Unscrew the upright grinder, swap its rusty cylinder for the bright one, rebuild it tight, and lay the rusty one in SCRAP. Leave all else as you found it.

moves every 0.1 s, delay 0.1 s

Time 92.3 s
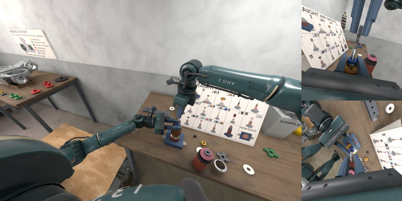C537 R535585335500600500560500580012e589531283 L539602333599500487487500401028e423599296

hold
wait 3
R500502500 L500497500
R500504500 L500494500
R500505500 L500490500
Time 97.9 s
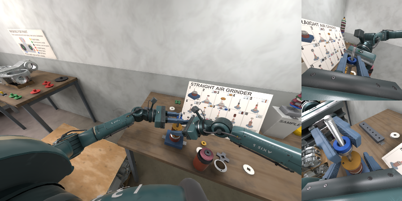C537 R533611336437562547560500580071e616566254 L539589333599500487487500401027e420594301

R500500499500500500460
R500500500500500500460
R500500500500500500460
R500500500500500500490
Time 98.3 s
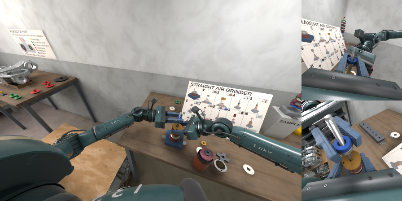C537 R533611336437562547560500580052e616566254 L539589333599500487487500401027e420594301

R500500500500500500490
R500500500500500500490
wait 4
L500493500
L500487500
L500479500
L500476500e496488510
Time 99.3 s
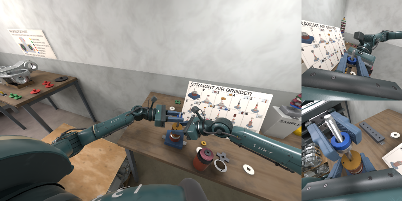C537 R533611336437562547560500580052e616566254 L539587332599501487487500401027e419593302

L500475500e496488510
L500476500e497489508
L499477500e497490507
L497479500500500498500e496491506
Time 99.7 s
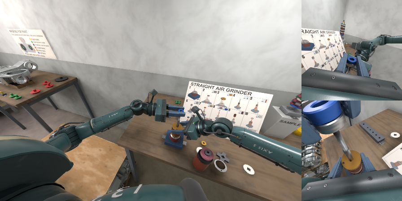C537 R533611336437562547560500580052e616566254 L539578333599501487487500401027e418588305

L491488501500500499500e491494501
L484498502e487498494
L476503503
L472506503
